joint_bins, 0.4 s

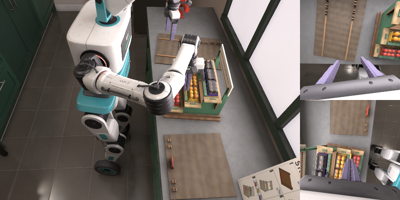R joints 106 28 -94 105 -82 88 -20, 440 -80 1040, 11 0 -99, -99 -11 -10, 3. L joints 91 82 -77 127 99 -102 66, 330 349 1029, 0 1 -100, 34 -94 -1, 86. Torso joints 396. Base. Camera 331 -782 1816, -5 61 -79, 99 13 4

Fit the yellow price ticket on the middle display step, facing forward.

127 73 126 93 125 122 151 10 128 128 128 128 128 128 128 172 129 128 128 128
